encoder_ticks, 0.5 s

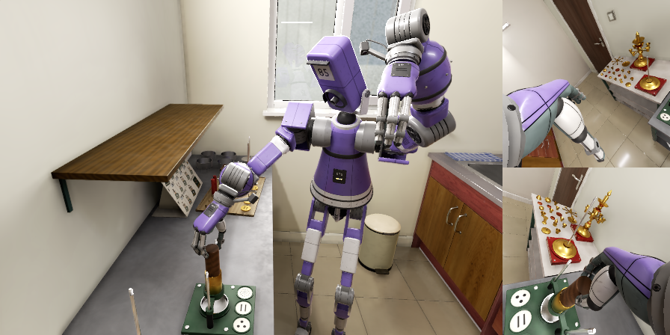R joints 72 29 -27 85 19 -92 41, 632 -279 234, 1 -1 -100, 91 -42 1, 34, tips 15 20 124, 24 69 125, 6 69 125, -10 43 55. L joints 131 12 -42 54 48 -112 26, 586 121 620, 0 0 -100, -100 0 0, 96, tips 15 12 123, 21 -106 124, 4 -106 125, -13 -107 122. Torso joints 472. Base. Camera 1240 104 783, -85 -36 -38, -39 92 0
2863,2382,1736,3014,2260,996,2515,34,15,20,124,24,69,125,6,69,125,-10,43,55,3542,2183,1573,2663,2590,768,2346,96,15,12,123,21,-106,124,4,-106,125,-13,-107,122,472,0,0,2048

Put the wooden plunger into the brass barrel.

2818,2386,1718,2999,2250,1059,2539,20,18,48,116,22,56,121,6,55,120,-10,43,56,3543,2183,1573,2663,2590,768,2346,96,15,12,123,21,-106,124,4,-106,125,-13,-107,122,471,0,0,2048
